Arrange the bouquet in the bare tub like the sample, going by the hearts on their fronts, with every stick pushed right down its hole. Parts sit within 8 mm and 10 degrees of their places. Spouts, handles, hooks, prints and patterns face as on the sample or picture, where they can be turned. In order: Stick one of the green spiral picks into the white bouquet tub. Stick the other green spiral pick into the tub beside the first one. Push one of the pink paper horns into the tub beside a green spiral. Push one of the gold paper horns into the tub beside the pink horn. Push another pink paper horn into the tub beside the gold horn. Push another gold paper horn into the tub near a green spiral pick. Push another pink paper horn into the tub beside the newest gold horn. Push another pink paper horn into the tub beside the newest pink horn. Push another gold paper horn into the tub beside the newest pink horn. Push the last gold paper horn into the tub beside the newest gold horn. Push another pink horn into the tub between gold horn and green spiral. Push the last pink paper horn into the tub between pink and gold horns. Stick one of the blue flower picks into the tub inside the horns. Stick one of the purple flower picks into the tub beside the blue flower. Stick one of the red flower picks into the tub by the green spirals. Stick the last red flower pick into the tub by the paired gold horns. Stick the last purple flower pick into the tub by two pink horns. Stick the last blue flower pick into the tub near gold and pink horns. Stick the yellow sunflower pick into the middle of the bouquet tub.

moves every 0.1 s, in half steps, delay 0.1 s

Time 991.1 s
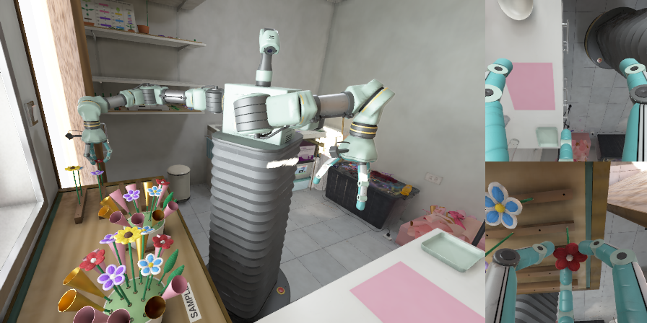C521 R341603486500600500513500599037t500474646i523513646m476513646e387531539 L577566382500600500415500552142t500582647i571459647m429459647e510521380

Ri490495496
Rt500504499i494497498m507497498
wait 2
R503474502
R502452501
R504428498500498500500
R510418493
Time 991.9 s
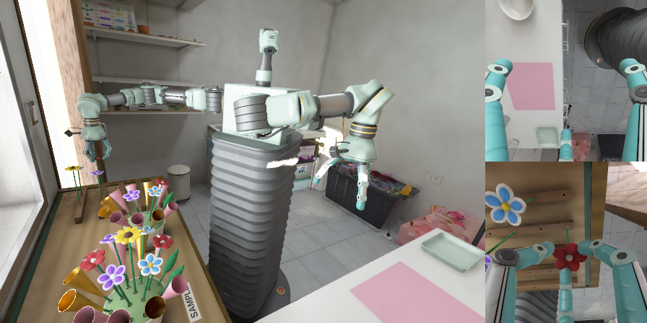C521 R341595486500600499513501599036t500474646i523512646m477513646e388530540 L577566382500600500415500552142t500582647i571459647m429459647e510521380

R526412477501498498500
R545410458502498497500
R563412440502496497500
R573414429502494497500
R578418426502494497500e488472452
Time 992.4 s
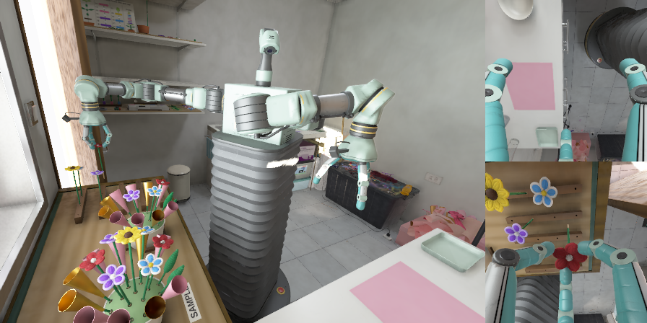C521 R350579477502600500510499599036t500474646i523512646m477513646e387526537 L577566382500600500415500552142t500582647i571459647m429459647e510521380

R581424422502494494500e487468443
R580428420502496494500
R581432418502494494500
R582436414502494494500
R581440411502492494500
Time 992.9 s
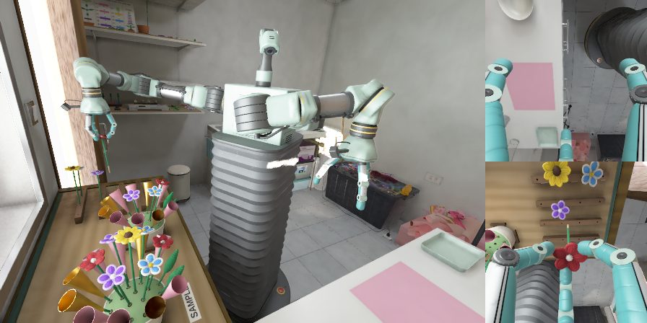C521 R367564459505600502506498600036t500474646i523512646m477513646e384519524 L577566382500600500415500552142t500582647i571459647m429459647e510520380

R581446405502492494500
R580454402503492492500
R580464400503492492500
R578472396503490492500
R576484392503488490500
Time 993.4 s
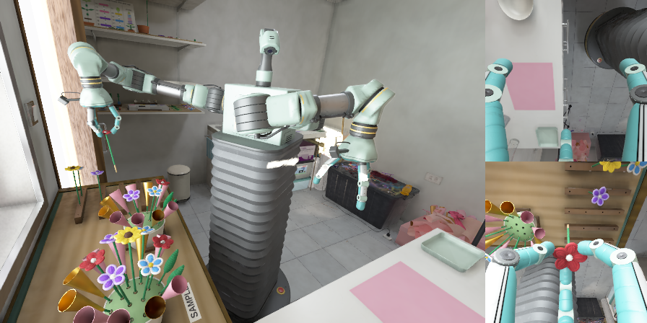C521 R383555438510599505499495600036t500474646i523512646m477513646e384513503 L577567382500600500415500552142t500582647i571459647m429459647e509520380

R572498389503488490500
R569516390504488488500
R564530391503486490500
R560546396504486488500
R556560402503486490500
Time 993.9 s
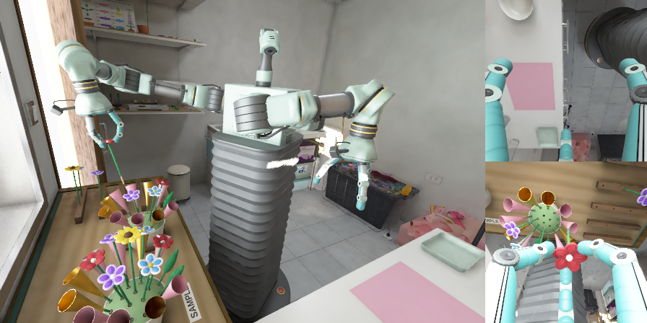C521 R397559413518598509489493599036t500474646i523512646m477513646e389514478 L577567382500600500415500552142t500582647i571459647m429459647e509520380

R552576414503486490500
R546584432504488491500
R535578459503490492500
R526564481
R514538498
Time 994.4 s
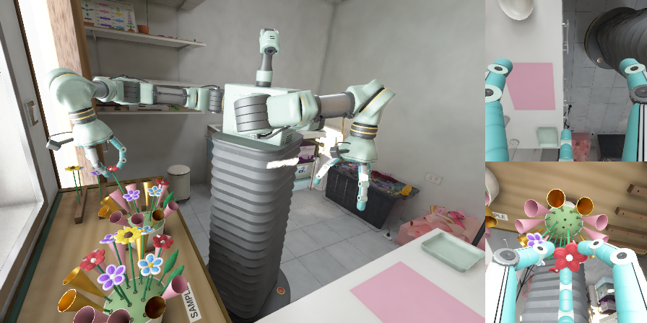C521 R406575399524596514480490598036t500474646i523512646m477513646e395523462 L577567382500600500415500552142t500582647i571459647m429459647e510520380

hold
hold
hold
hold
hold
hold
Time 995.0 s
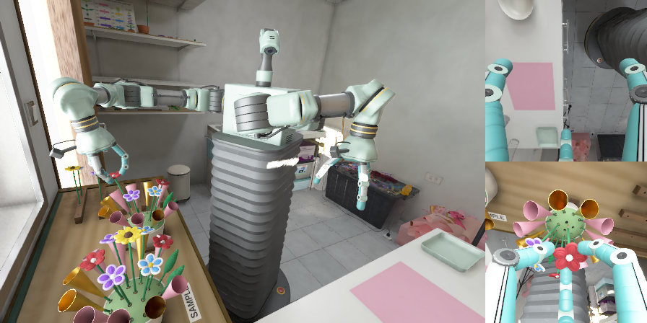C521 R407578400524596514480491598036t500474646i523512646m477513646e395525462 L577567382500600500415500552142t500582647i571459647m429459647e510520380

hold
R501498506
hold
hold
hold
R503504500498502499500
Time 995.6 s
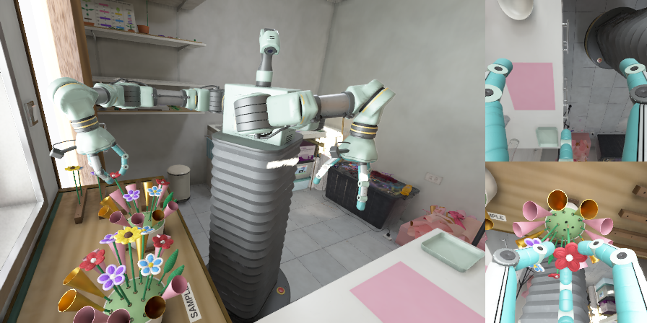C521 R407578400524596514480491598036t500474646i523512646m477513646e395525463 L577567382500600500415500552142t500582647i571459647m429459647e510520380

R504510498497504498500
R504516501
R506518505t500505498i495498499
R506516505
R506514505
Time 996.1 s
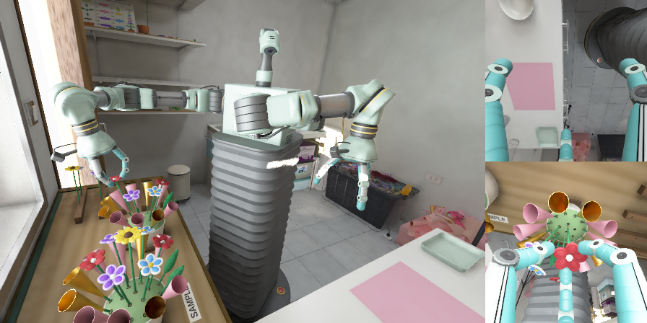C521 R407581400525596512482493598036t500475646i524513646m478513646e394528464 L577567382500600500415500552142t500582647i571459647m429459647e510520380

R506512505i494497498
R506514505i493496497
R506514505t500505498i492496497m508495497
Rt500506498i491496497m508494497
Rt500507497m509495497
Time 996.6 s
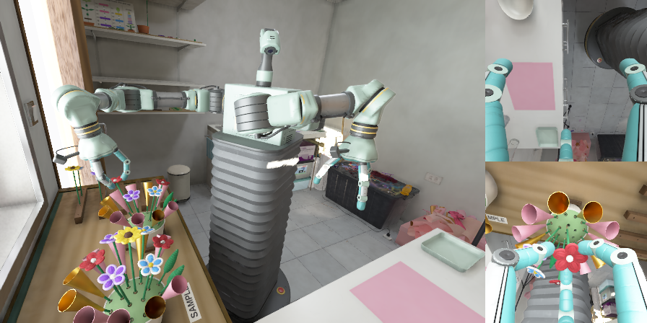C521 R408582400525596511482493598035t500474645i523512645m478512645e394529464 L577567382500600500415500552142t500582647i571459647m429459647e510520380

hold
Rt500507498
R505508504m508495497
R502496501
R498482499
R496472499500502500500
R494468498502504501500
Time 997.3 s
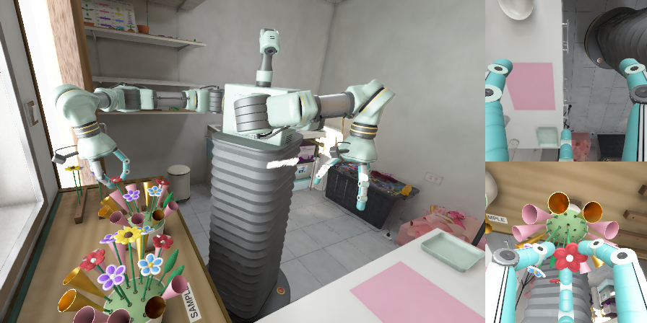C521 R407580399525596512482493598035t500475645i523513646m478513646e394527463 L577567382500600500415500552142t500582647i571459647m429459647e509520380

R497476500t500505498i492496498m507495498
Rt500504498i494497498m506496498
R503494502500502500500
hold
hold
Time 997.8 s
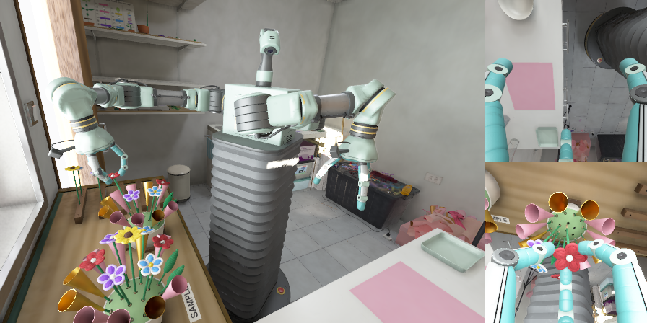C521 R407578399525596512484492598036t500474645i523513646m477513646e395525463 L577567382500600500415500552142t500582647i571459647m429459647e510520380

R502504504502498501500t500506498i492496497m509495497
R504510505503496502500t500507498i491495497m510495497
R506518505
R506518505t500506498i493496497m508496497e504520491
R506518505t500504499i494497498m506497498
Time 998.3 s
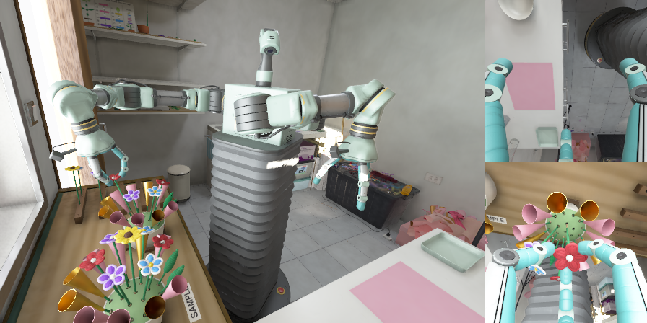C521 R407581400524596514482490598036t500475645i523512646m478513646e395526462 L577567382500600500415500552142t500582647i571459647m429459647e510520380

R506512505
R506514505
R506512505
R506510505
Rt500505498i493497498m507496497
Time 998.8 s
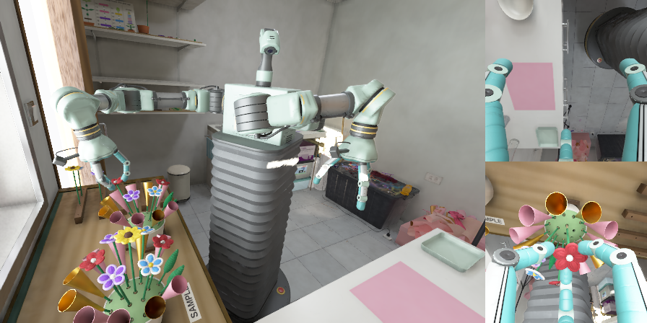C521 R408583400524596514483490598036t500474646i523512646m478513646e395529463 L577567382500600500415500552142t500582647i571459647m429459647e510520380

Rt500506498i492496497m508495497
Rt500507497i491495496m509494496
hold
Rt500509497i489494496m512494495
R505508504t500513495i484492493m517491492
R505516506i483491493
R507526507500498500500t500513495m517490492
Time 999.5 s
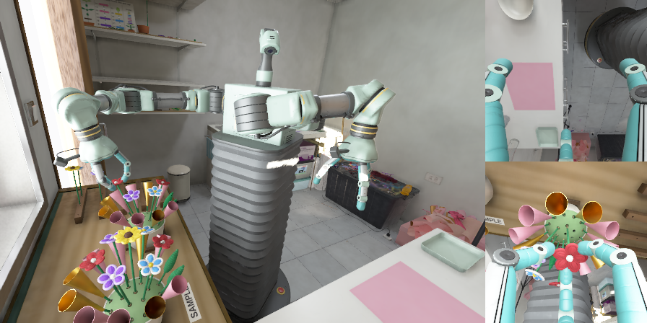C521 R408584400524596514482490598034t500475645i523512646m479513646e394530463 L577567382500600500415500552142t500582647i571459647m429459647e510520380

R509532509
R511534508
R511532508
R508524506
hold
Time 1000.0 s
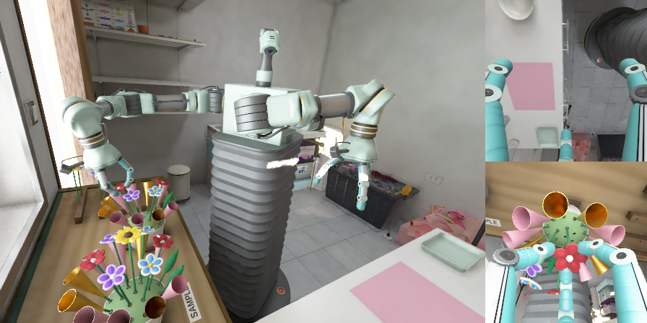C521 R409590401524596514482491598034t500475645i523512646m479512645e394533464 L577567382500600500415500552142t500582647i571459647m429459647e510520380

hold
R505504504t500510496i487493495m512492495
R502500504t500503499i495498499m504497499
R502498504t500499500i501500500m499500500
R500492503t500498500i502501500m499501500
R497482500t500497500i503502500m498502500
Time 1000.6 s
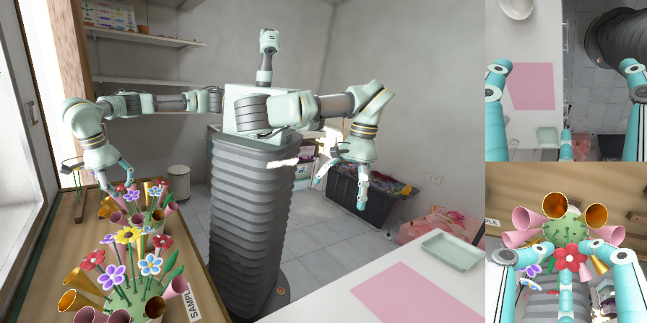C521 R409589401524596514482490598038t500473645i524513646m477513646e394533463 L577567382500600500415500552142t500582647i571459647m429459647e509520380

R493468500t500496500i503502500m497502500
R479448509499502502500t500492500i508505500m491505500
R461440524498504503500t500492501
R438446552498508506500m494503501
R423466575497508508500t500497501
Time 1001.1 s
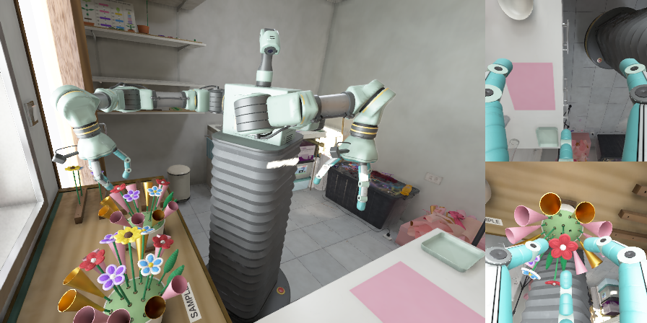C521 R403580404522597513484491598057t500464646i532518646m468518646e392527467 L577567382500600500415500552142t500582647i571459647m429459647e510520380

R415488594496512509500i500501500
R414504598493514513500
R419516599494518515500
R422524599493518517500
R423530597494518515500e479526601 Le495504504
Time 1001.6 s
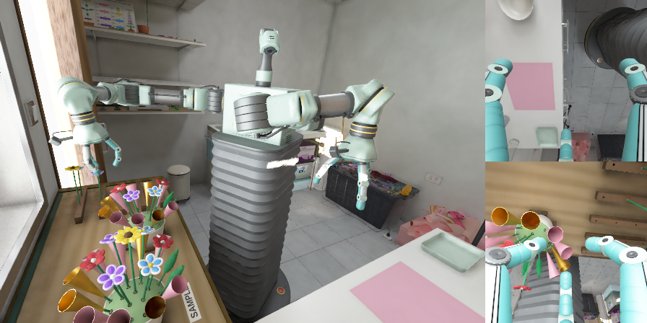C521 R383582426513599506497495600059t500462647i533519646m467519647e384527490 L577566382500600500415500552142t500582647i571459647m429459647e510520380

R424534595494516515500
R422538594495516514500
R423538593495514514500
R425540591496514512500
R431542586497512510500
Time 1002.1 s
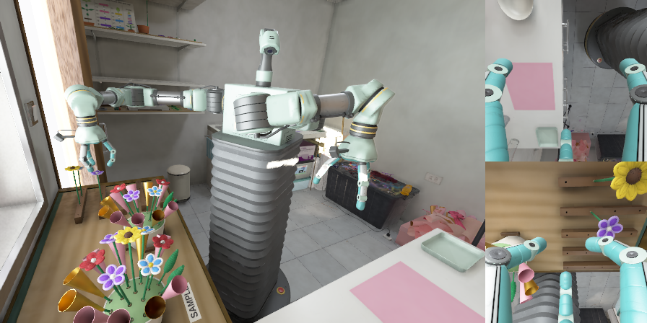C521 R367590444505600501507498600059t500462647i533519646m467519647e382531512 L577566382500600500415500552142t500582647i571459647m429459647e509520380

R445538569497510508500
R463534548498506506500
R482520524
hold
hold
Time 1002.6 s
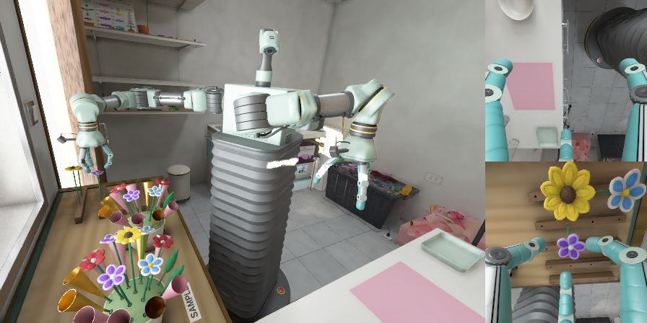C521 R359597454501600500512500599059t500462647i533519646m467519647e383534520 L577566382500600500415500552142t500582647i571459647m429459647e510520380

hold
hold
R503496502499502502500
hold
R502504501
R503516500
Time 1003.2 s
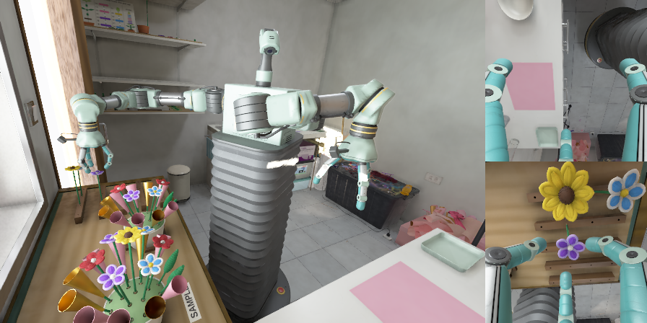C521 R359597454500600500513500599059t500462647i533519646m467519647e383534521 L577566382500600500415500552142t500582647i571459647m429459647e509520380

R503528500
R503530500
R503524500500502500500
R503512500
hold
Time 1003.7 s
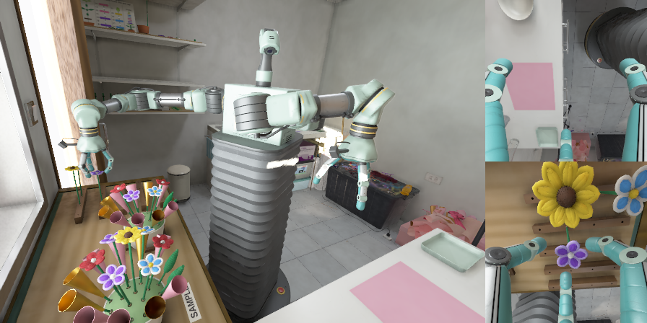C521 R358603454500600500514500599059t500462647i533519646m467519647e383536520 L577566382500600500415500552142t500582647i571459647m429459647e509520380

hold
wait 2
Rt500504500i497499501m504498500
Rt500512500i490495501m511494500
Rt500512500i490494500m511494500
Rt500505500i495497500m504498500
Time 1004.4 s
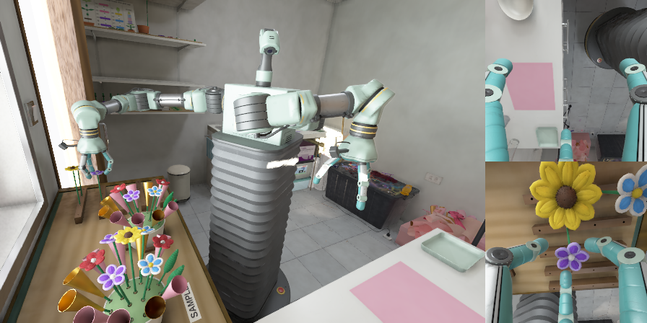C521 R358603454500600500514500599045t500470647i527516647m474515647e383536520 L577566382500600500415500552142t500582647i571459647m429459647e509520380

Rt500504499i494496498m506497498
Rt500507497i490494496m510495496
Rt500509497i488493495m512493495
hold
Ri489495496
hold
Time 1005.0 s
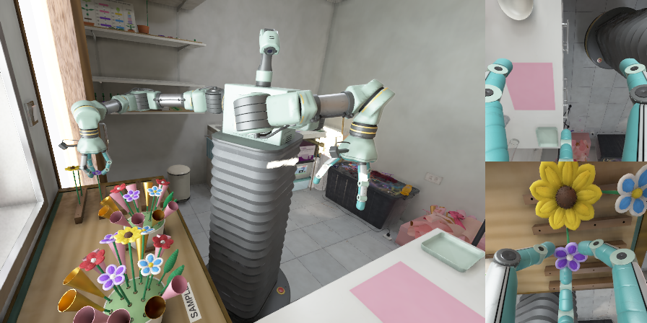C521 R358603454500600500514500599035t500475646i523513646m478512646e383536520 L577566382500600500415500552142t500582647i571459647m429459647e509520380

hold
R503476502
R503452502
R502422501500502500500
R508406499501506498500
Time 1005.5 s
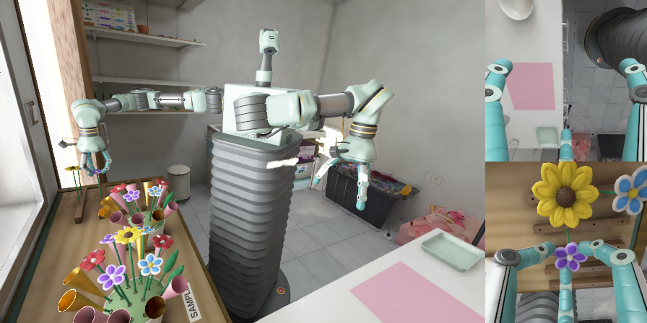C521 R358599454500600499514501599035t500475646i523513646m478512646e383534521 L577566382500600500415500552142t500582647i571459647m429459647e509520380

R523394492499518494500
R544390483500530490500
R562392468498538486500
R573398457499542484500
R579406446497542483500
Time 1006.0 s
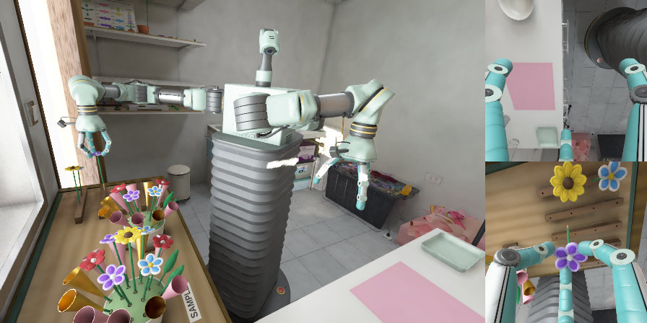C521 R367575450507600498534500594035t500475646i523513646m478512646e383527518 L577566382500600500415500552142t500582647i571459647m429459647e510520380

R580412437499542484500
R583424429499542484500
R586434422499540484500
R593452419499538484500
R599472421498536486500
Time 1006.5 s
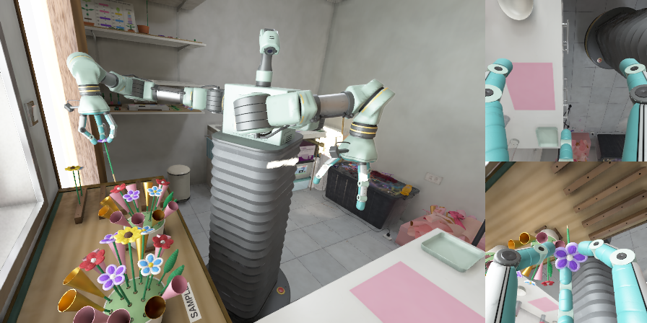C521 R383560436516598493559496581035t500475646i523513646m478512646e383523505 L577567382500600500415500552142t500582647i571459647m429459647e509520380

R602506430499532487500
R598540442498526489500
R582574458499518492500
R560594472
R539588484500506497500
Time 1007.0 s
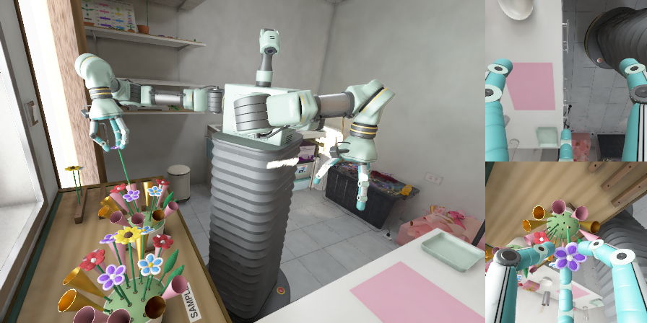C521 R402566422522597489573491568035t500475646i523513646m478512646e383533495 L577567382500600500415500552142t500582647i571459647m429459647e509520380

R524570490498502499500
R514538495
Ri490494496m511495496
R504500501
hold
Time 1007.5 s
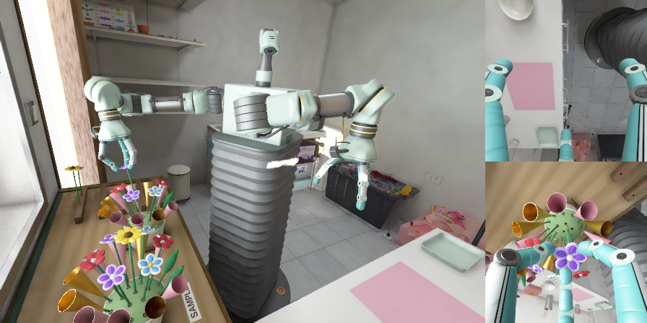C521 R406578420523597488574491566035t500475646i523513646m478513646e384539494 L577566382500600500415500552142t500582647i571459647m429459647e509520380

hold
R503502500497502500500
R503508500494504501500
R504514498
R506518499
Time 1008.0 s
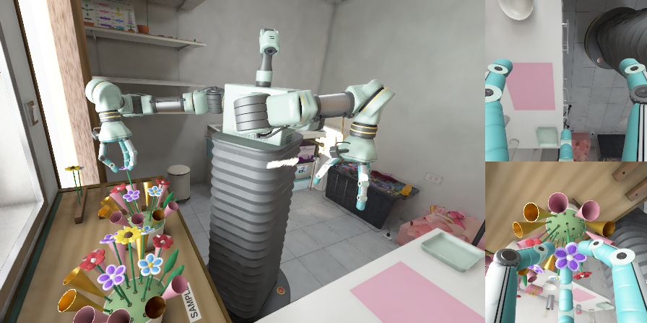C521 R406579419522596485575492565035t500475646i523513646m478513646e384540495 L577567382500600500415500552142t500582647i571459647m429459647e509520380

R507516497
R508514499
R508512499
R508514499
R506510499
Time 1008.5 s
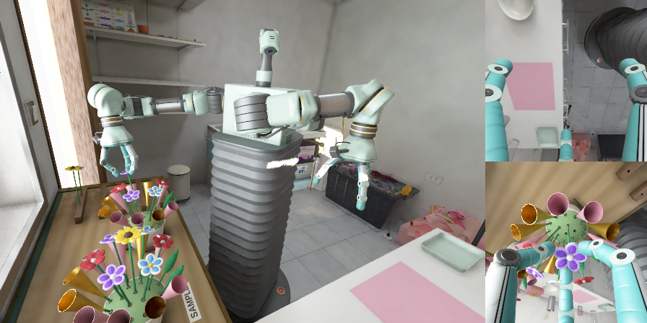C521 R407583419522596485575493565035t500475646i523513646m478513646e384542495 L577567382500600500415500552142t500582647i571459647m429459647e509520380

hold
hold
hold
R504506501t500509497i487494495m512493495
R507514500t500513495i482491492m517490492
R510522497t500514494i482490491m518490491
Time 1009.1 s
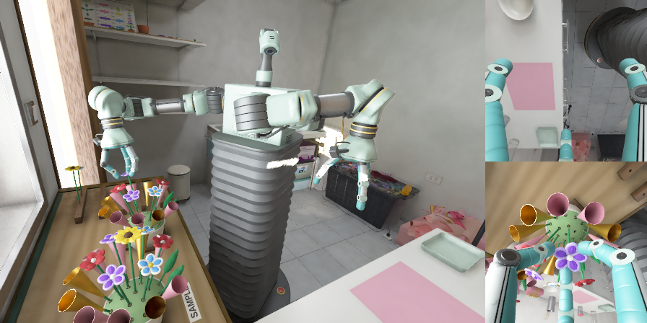C521 R408585418522596485575493565034t500475646i522513646m478512646e384543495 L577566382500600500415500552142t500582647i571459647m429459647e509520380

R512528497
R511530495
R510528497
R508518499
R507510500
